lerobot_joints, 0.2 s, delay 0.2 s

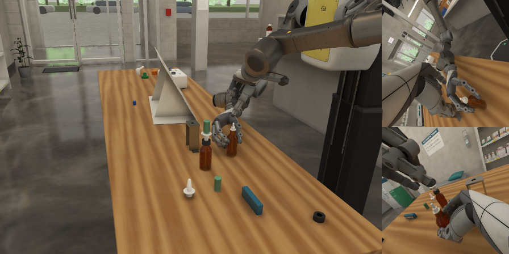R joints 26 8 -47 86 -142 29 -122, 495 243 54, -16 86 -47, 98 19 0, 31, tips 14 25 134, 24 71 135, 7 73 135, -11 71 131. L joints 51 87 -63 133 107 -34 -63, 491 242 173, 31 -15 -94, 18 98 -10, 48, tips 12 -11 137, 19 -95 138, 5 -56 114, -11 -44 71. Torso joints 761. Base. Camera 752 1196 500, -11 -92 -38, -99 12 1
{"right_j1.pos": 26.2, "right_j2.pos": 8.3, "right_j3.pos": -46.8, "right_j4.pos": 86.1, "right_j5.pos": -142.1, "right_j6.pos": 29.2, "right_j7.pos": -122.2, "right_grip.pos": 30, "right_thumb_x.pos": 14.4, "right_thumb_y.pos": 25.1, "right_thumb_z.pos": 134.2, "right_index_x.pos": 24.4, "right_index_y.pos": 70.8, "right_index_z.pos": 135.3, "right_middle_x.pos": 6.6, "right_middle_y.pos": 73.4, "right_middle_z.pos": 135.2, "right_ring_x.pos": -11.2, "right_ring_y.pos": 71.2, "right_ring_z.pos": 131.3, "left_j1.pos": 50.7, "left_j2.pos": 86.5, "left_j3.pos": -63.5, "left_j4.pos": 132.7, "left_j5.pos": 107.4, "left_j6.pos": -34.0, "left_j7.pos": -63.1, "left_grip.pos": 47, "left_thumb_x.pos": 11.8, "left_thumb_y.pos": -10.8, "left_thumb_z.pos": 136.7, "left_index_x.pos": 19.2, "left_index_y.pos": -95.3, "left_index_z.pos": 138.1, "left_middle_x.pos": 5.2, "left_middle_y.pos": -55.6, "left_middle_z.pos": 114.2, "left_ring_x.pos": -10.8, "left_ring_y.pos": -43.6, "left_ring_z.pos": 71.2, "t1.pos": 761.2, "forward.pos": 0.0, "left.pos": 0.0, "turn_left.pos": 0.0}

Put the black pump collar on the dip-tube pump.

{"right_j1.pos": 26.2, "right_j2.pos": 8.4, "right_j3.pos": -47.0, "right_j4.pos": 85.6, "right_j5.pos": -141.9, "right_j6.pos": 29.0, "right_j7.pos": -122.3, "right_grip.pos": 15, "right_thumb_x.pos": 16.4, "right_thumb_y.pos": 58.1, "right_thumb_z.pos": 123.2, "right_index_x.pos": 22.5, "right_index_y.pos": 54.0, "right_index_z.pos": 129.5, "right_middle_x.pos": 6.5, "right_middle_y.pos": 62.6, "right_middle_z.pos": 132.2, "right_ring_x.pos": -11.1, "right_ring_y.pos": 66.3, "right_ring_z.pos": 130.3, "left_j1.pos": 50.7, "left_j2.pos": 86.5, "left_j3.pos": -63.4, "left_j4.pos": 132.6, "left_j5.pos": 107.5, "left_j6.pos": -34.1, "left_j7.pos": -63.2, "left_grip.pos": 100, "left_thumb_x.pos": 8.7, "left_thumb_y.pos": 9.5, "left_thumb_z.pos": 132.9, "left_index_x.pos": 25.1, "left_index_y.pos": -112.3, "left_index_z.pos": 134.4, "left_middle_x.pos": 6.9, "left_middle_y.pos": -111.8, "left_middle_z.pos": 135.5, "left_ring_x.pos": -10.8, "left_ring_y.pos": -43.6, "left_ring_z.pos": 71.3, "t1.pos": 760.9, "forward.pos": 0.2, "left.pos": 0.0, "turn_left.pos": 0.0}
